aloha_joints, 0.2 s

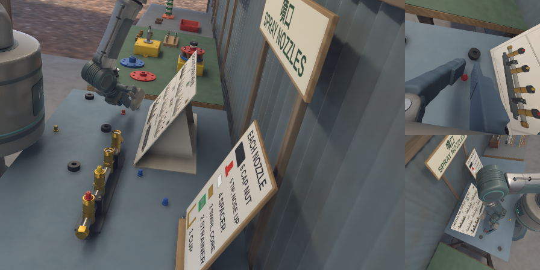R joints -12 71 130 145 65 -21, 433 216 867, 43 62 -66, 85 -52 7, 16. Torso joints 373. Base. Camera 317 -1025 1460, 29 83 -48, 96 -24 16
[-0.210, 1.235, 2.271, 2.539, 1.138, -0.360, 0.17, 0.373, 0.000, 0.000, 0.000]

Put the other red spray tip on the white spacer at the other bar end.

[-0.209, 1.271, 2.243, 2.542, 1.145, -0.367, 0.17, 0.373, 0.000, 0.000, 0.000]
